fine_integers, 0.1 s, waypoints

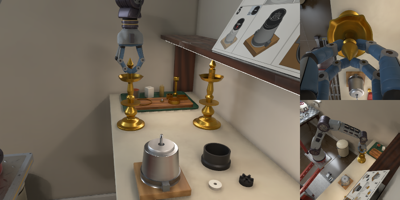R 632 -435 235, 0 -1 -100, 2 -100 1, 16, tips 18 -16 145, 18 16 145, -18 5 141, -18 -5 141. Base. Camera -249 -338 426, 93 -18 -33, -19 -98 2
63213,-43482,23458,31345,304,14,1617,1838,-1603,14537,1842,1614,14525,-1842,491,14096,-1842,-472,14131,0,0,0

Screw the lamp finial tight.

63309,-42671,23558,30537,-7441,21,178,1833,1322,12965,1842,-2301,12128,-1842,-2170,12366,-1842,2210,12393,14,5,-1
